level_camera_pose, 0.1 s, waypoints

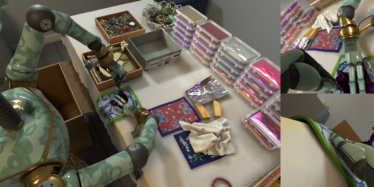R -24 767 469, -22 92 33, -64 -39 66, 25, tips 47 87 62, 23 120 81, 3 129 86. L -57 632 526, -3 99 -14, -98 0 18, 0, tips 11 -35 106, 14 -43 106, 6 -37 54. Camera 1476, 5 79 61, 100 -6 0
R494692367478592533436461566025t500500500i500500500m500500500 L486658381497599486402500518000t500500500i500500500m500500500

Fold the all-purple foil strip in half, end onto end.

R494692367480592532436463567021t499500500i499494506m501500501 L491659385498599486402500517000t502488496i502511496
